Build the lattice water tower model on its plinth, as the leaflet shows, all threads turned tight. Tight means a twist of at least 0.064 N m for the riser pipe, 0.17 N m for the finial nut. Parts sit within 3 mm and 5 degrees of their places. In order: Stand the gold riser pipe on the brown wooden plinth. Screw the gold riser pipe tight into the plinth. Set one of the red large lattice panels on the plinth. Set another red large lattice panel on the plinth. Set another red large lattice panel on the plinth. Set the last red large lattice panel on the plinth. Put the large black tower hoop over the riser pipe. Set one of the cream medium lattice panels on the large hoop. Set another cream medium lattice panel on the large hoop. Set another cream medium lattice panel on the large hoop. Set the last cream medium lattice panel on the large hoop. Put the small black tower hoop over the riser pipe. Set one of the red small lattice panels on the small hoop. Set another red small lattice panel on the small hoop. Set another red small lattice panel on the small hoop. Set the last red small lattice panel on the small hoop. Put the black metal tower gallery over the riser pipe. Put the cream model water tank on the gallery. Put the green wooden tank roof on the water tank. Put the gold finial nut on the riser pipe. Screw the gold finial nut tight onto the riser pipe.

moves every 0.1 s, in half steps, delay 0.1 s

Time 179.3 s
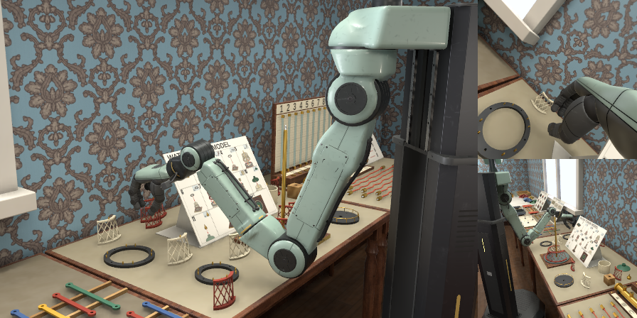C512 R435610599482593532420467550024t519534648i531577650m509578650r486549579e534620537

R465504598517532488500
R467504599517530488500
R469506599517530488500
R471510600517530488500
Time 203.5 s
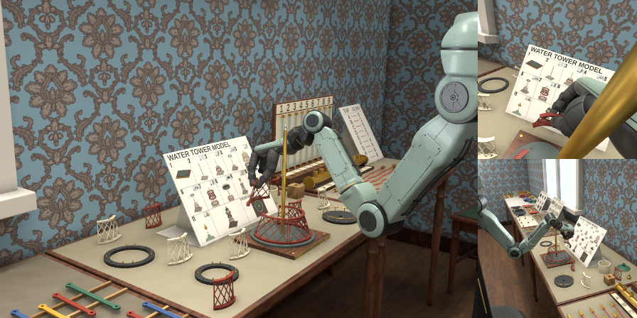C512 R517604631468593479423488563000t519549647i530563649m508563649r486551567e597610574

R512566492
R514546488
R514530488
R508512493
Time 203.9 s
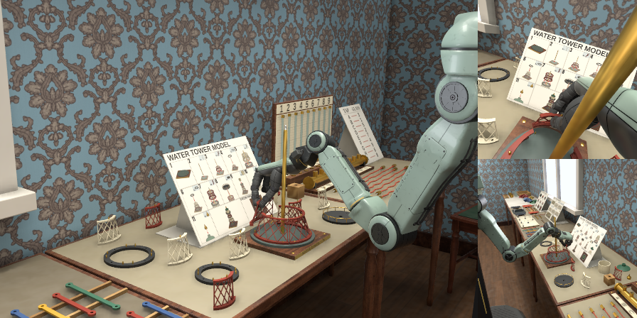C512 R520618629468593479424488563000t519549647i530563649m508563649r486551567e604615566

R503502497
hold
hold
R500492510
R500486516503498500500
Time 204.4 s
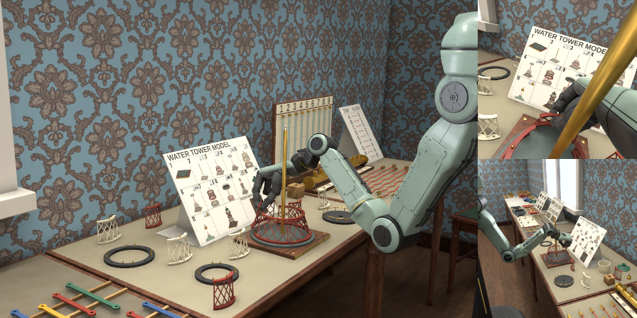C512 R520619629468593479424488564000t519549647i530563649m508563649r486551567e605616564

R497488507
R493496492503500500500
R500504487
R506512489
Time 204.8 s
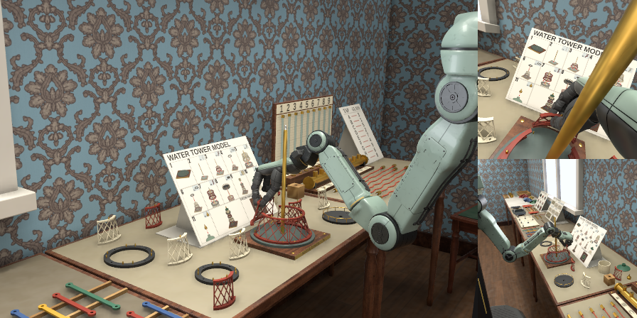C512 R520617630469593481423487563000t519549647i530563649m508563649r486551567e604616566

R507510495
hold
hold
hold
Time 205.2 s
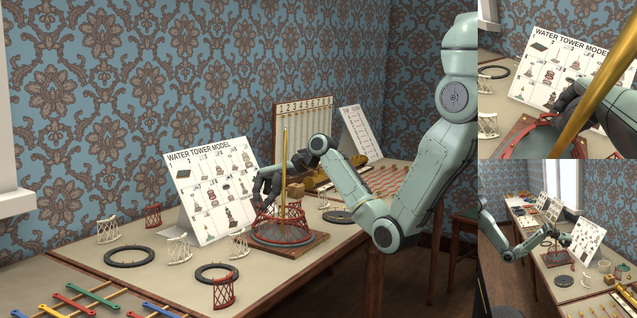C512 R521619629469593481423487563000t519549647i530563649m508563649r486551567e605617564

R500480503502496501500
R499460507502492501500
R496440512501490498500
R491426511501488498500
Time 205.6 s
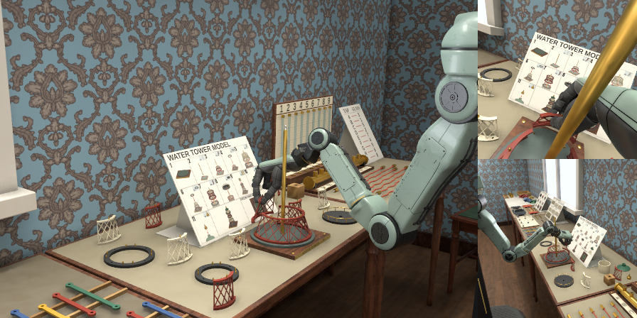C512 R520613630469593481421486560000t519549647i530563649m508563649r486551567e604615566

R485410509503484500500
R482402503503482500500
R476400491501482498500
R469404481501482498500
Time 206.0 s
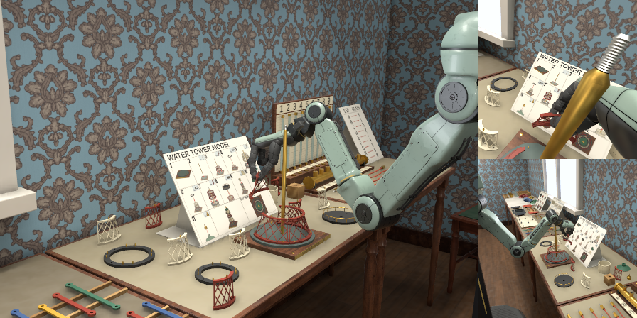C512 R517593631472594479414485549000t519549647i530563649m508563649r486551567e596606579

R465416464502482501500
R460432447502480501500
R461452430502482501500t503512496
R461472417500484500500
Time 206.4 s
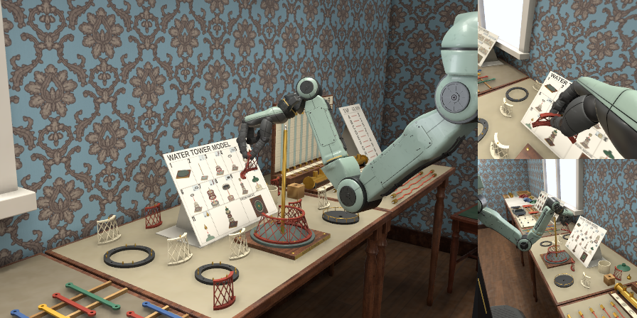C512 R509576622475594477408485536000t519549647i530563649m508563649r486551567e586596586

R467496407500486500500
R474514405500488503500
R484530405497490503500
R494540408497494503500
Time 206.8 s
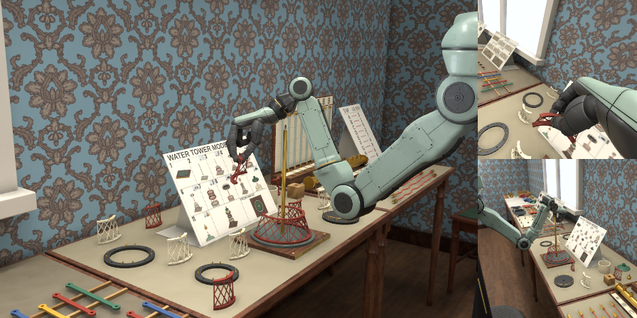C512 R502576601477594475405484527000t519548647i530563649m508563649r486551567e580598579

R505550414499496502500
R515558420499498502500
R526566429497500503500
R534572438
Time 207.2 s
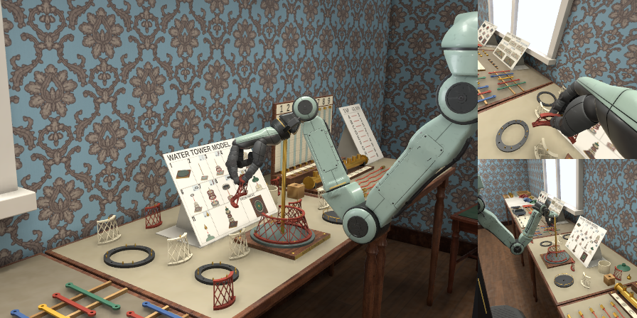C512 R504588582476593474405482525000t519548647i530563649m508563649r486551567e585609564

R543578453496502502500
R548580466
R548586479499502502500
R540586489499502502500
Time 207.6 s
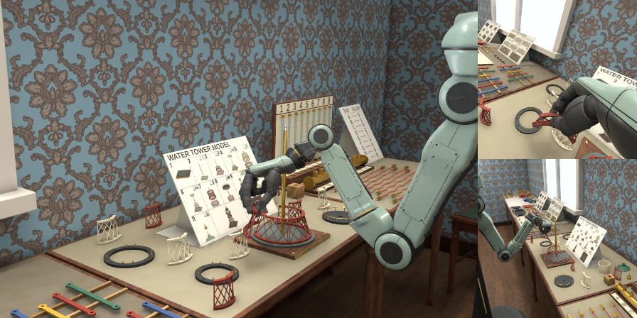C512 R513606572474592472405481527000t519548647i530563649m508563649r486551567e603620549

R527580496
R516568500
R507550501
R502534501500502500500
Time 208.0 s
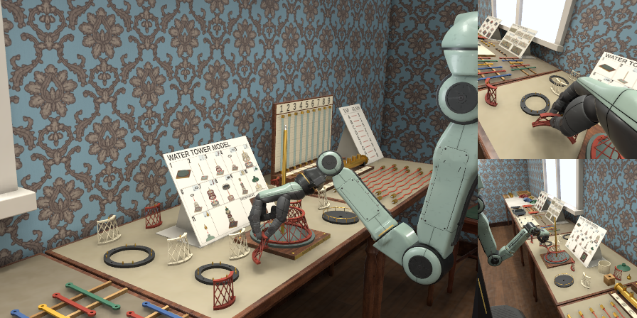C512 R519623571473592472406481527000t519548647i530563649m508563649r486551567e617624538

R500526500
R500522500
R500514500
hold
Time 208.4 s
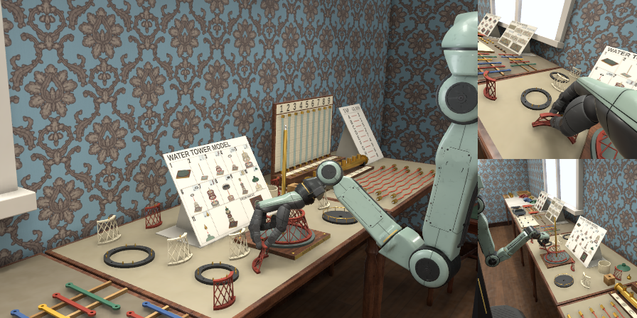C512 R519628572473592472406481528000t519548647i530563649m508563649r486551567e621625535

hold
R500500500
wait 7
Rt501509497i499494498m500496498
Rt500502499i500498499m500499499
Rt500499500i500501500m500501500
hold
Rt500499500i500501500m500501500
Ri500501500m500502500
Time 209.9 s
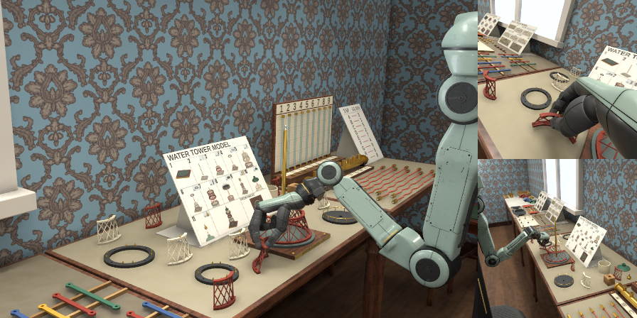C512 R519628572473592472406481528000t519546648i531565650m508564649r486551567e621625535

Rt500497500i500503500m500504500
Rt500491501i500508500m500509501r500499504
Rt500488501i500511500m500511501r500499506
Rt500492501m500509501r500499506
Rr500499507
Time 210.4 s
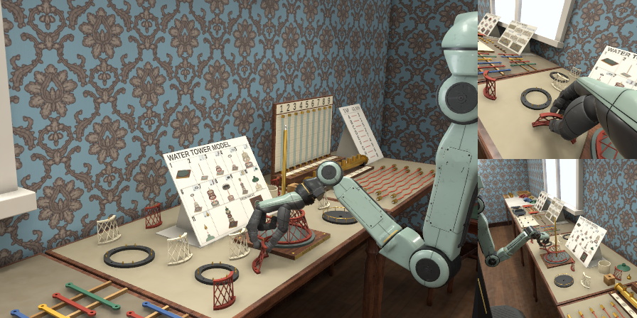C512 R519628572473592472406481528015t519538648i531573650m508572649r486550571e621625535

Rm500502500r500499506
Rr500499505
hold
hold
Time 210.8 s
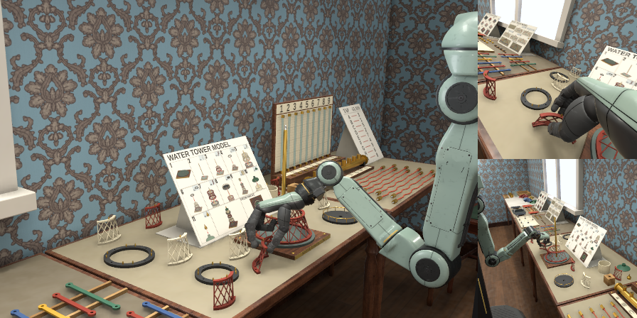C512 R519628572473592472406481528023t519535649i531577650m508577650r487549579e621625535

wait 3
R498500499
hold
hold
R500498500
R502488501
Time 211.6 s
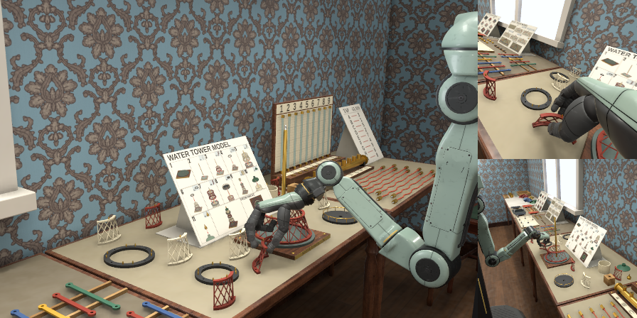C512 R518628571473592472406481528023t519535649i531577650m508577650r487549579e621625535

R502476501
R503464500
R501456498
R503454497508500496500
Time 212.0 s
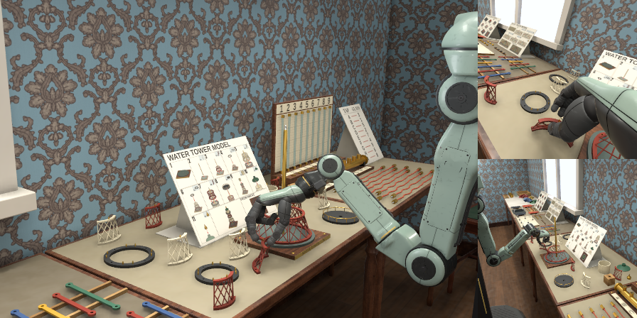C512 R519622571473592472406481528023t519535649i531577650m508577650r487549579e619625537

R507460495518500491500
R507460495526498487500
R505460497528498484500
R502464501531500484500
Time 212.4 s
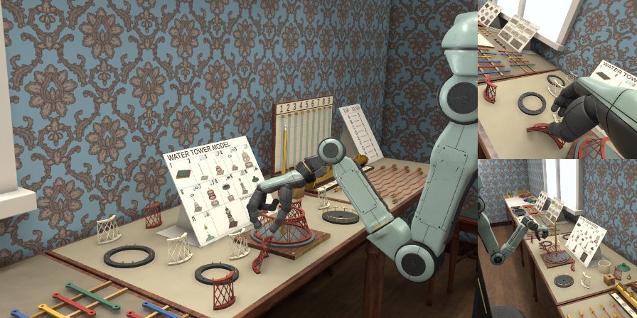C512 R520613571480597487405483525023t519535649i531577650m508577650r487549579e613624540

R496472505533500485500
R489478507533500485500
R485484509531500484500
R482490509531500484500
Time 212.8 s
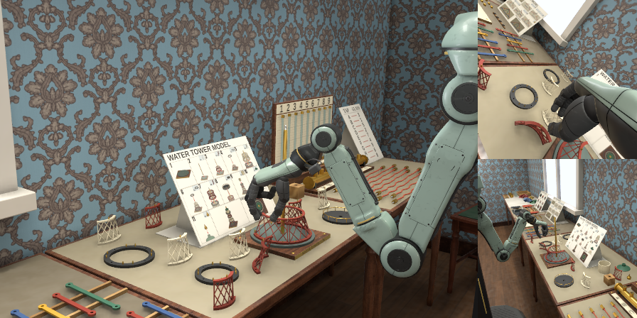C512 R520607574491599511403489522023t519535649i531577650m508577650r487549579e603622542

R481496508533500485500
R482502506534500486500
R483508505534502484500
R484514500534502484500
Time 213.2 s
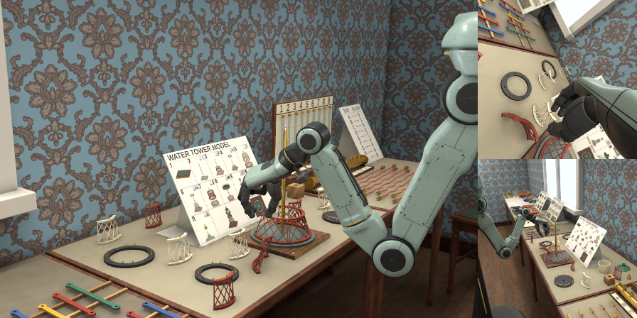C512 R516607577503594535402495521023t519535649i531577650m508577650r487549579e596620539

R484520497533500485500
R488526493533500485500
R494530488534500486500
R499536482534500486500
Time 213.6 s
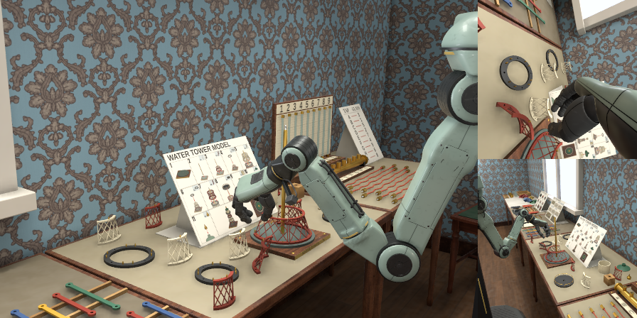C512 R514611577515581557402502522023t519535649i531577650m508577650r487549579e596620534

R504540475531502487500
R510538472528502487500
R513534474524500489500
R512526482519500492500
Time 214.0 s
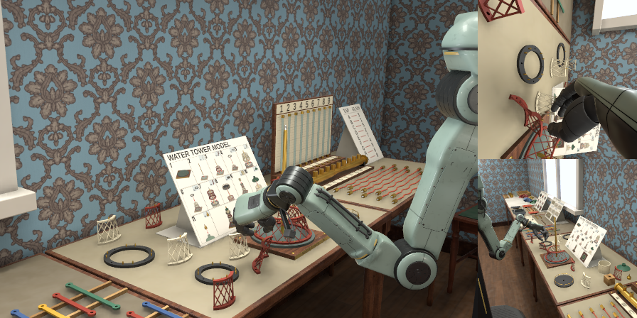C512 R516618572523563574403507524023t519535649i531577650m508577650r487549579e603622528

R507514488512500494500
R502506494505500497500
R501502498
R500500500500500500500
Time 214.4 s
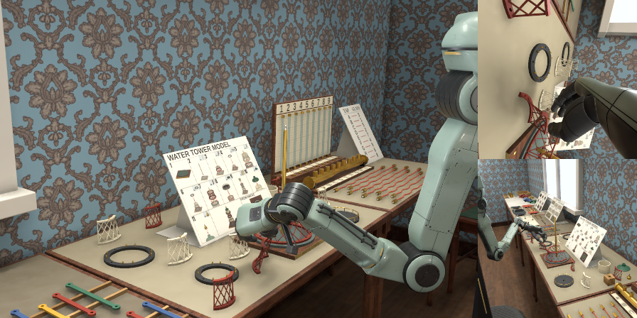C512 R517621570525556579403509525023t519535649i531577650m508577650r487549579e607623527

R500500500
R500502500
R501516506
R502530510
R503534513
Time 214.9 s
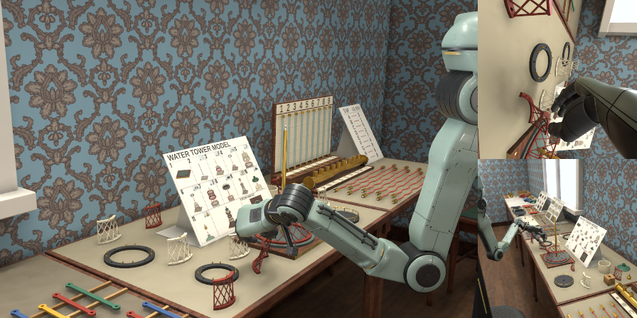C512 R517622570525556579403509525023t519535649i531577650m508577650r487549579e608623527

R502532510
R502520507500502500500
hold
hold
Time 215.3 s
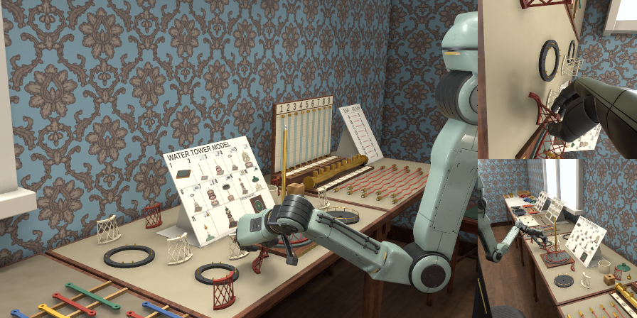C512 R518629573526556579404509525023t519535649i531577650m508577650r487549579e611624528

hold
Rt500504500i500497500m500497500
Rt500506500i500496500m500496500
Ri500496500m500496500
Rt500505500i500496500m500495500
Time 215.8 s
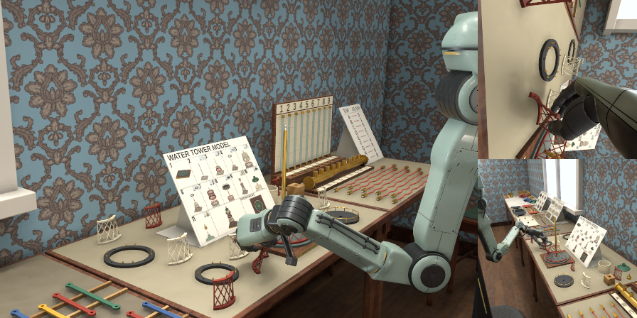C512 R518629573526556579404509526016t519539649i531574650m508574650r487549579e611624528

Rt500505500i500496500m500496500
Rt500505500i500496500m500495500
Rt500505500i500495500m500495500
Rt500505500i500495500m500495500
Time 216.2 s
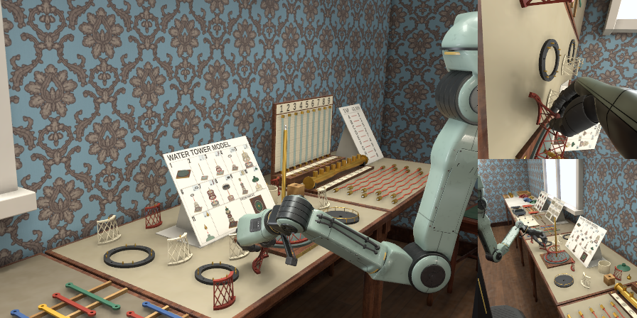C512 R518629573526556579404509526007t519544649i531570650m508570650r487549579e611624528

Rt500501500i500495500m500495500
Rt500502499i500499500m501500500
Rt501509496i499496498m500498498r500500499
Rt502517494i498494497m499496497r500500496
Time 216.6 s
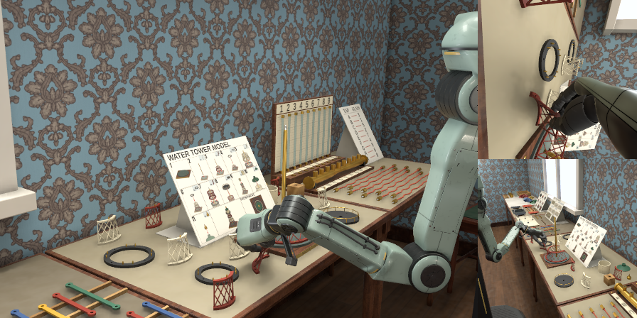C512 R518629573526556579404509526002t519545649i531567651m508565650r487549579e611624528

Rt501514495
Rt500513496i499493497m499494497r500500496
Rt500513496i499492497r500500497
Rt500515495i499491497m500493497r500500497
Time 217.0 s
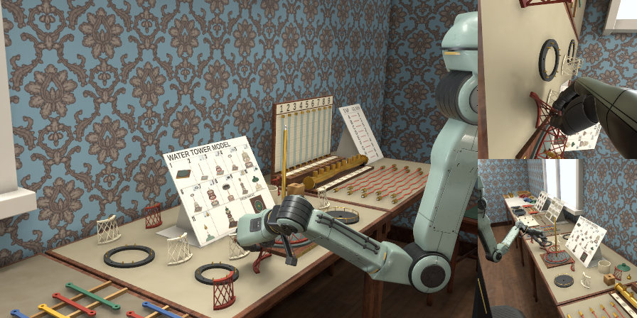C512 R518629573526556579404509526000t521550648i531566649m507565649r487549575e611624528

R500490497r500501497
R498474493t499514495i498492497r500501497
R498464490t498510496i498495498r500501497
R498462490t498507497i499496498m500494497r500501497
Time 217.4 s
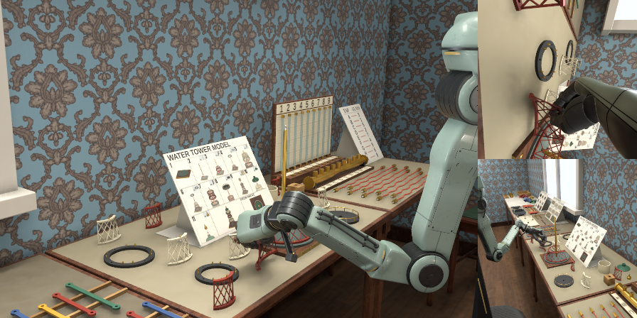C512 R517625572526556579404509526000t521551648i530565649m508565649r486550571e610624528

R496472492t498509497i499495498r500501497
R498488496t498511496i499494498m499493497r500501498
Rt498513495m499492496r500501499
Ri499493498
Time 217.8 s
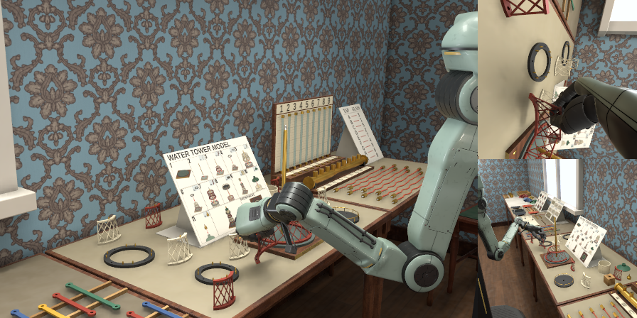C512 R517621570526556579404509525000t521551648i530565649m508565649r486551568e607623527

hold
R498492506
R492480517
R488468531503500500500
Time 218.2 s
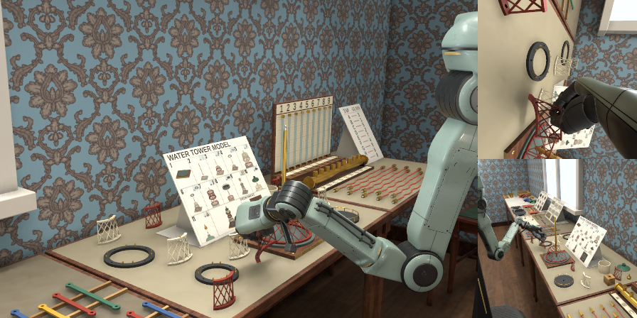C512 R517619571526556579404509526000t520551648i531565650m508565649r486552567e606623527

R482460547503502500500
R480452561503504503500
R478448572503504505500
R480454582502506507500
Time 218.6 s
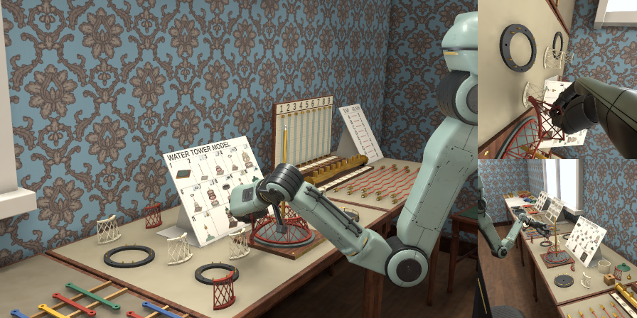C512 R513610583527555579404507528000t518552647i531564650m508564649r486552567e599621529

R487464590502506510500
R493476595503506513500
R502492597502508514500i498493497m499492496
R510510596503506515500
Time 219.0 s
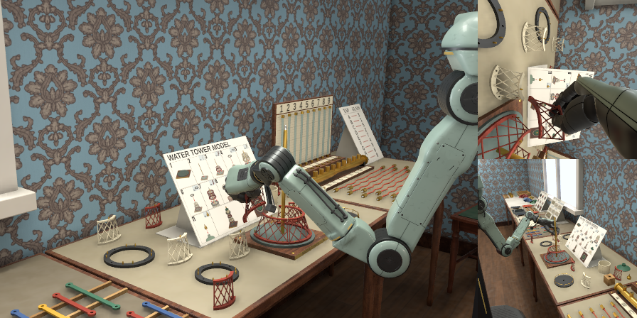C512 R510603603527556578406500533000t518552647i531564650m508564649r486552567e591618536

R519524592502506517500
R525536584500506516500
R528544574502504514500
R528548558502502510500
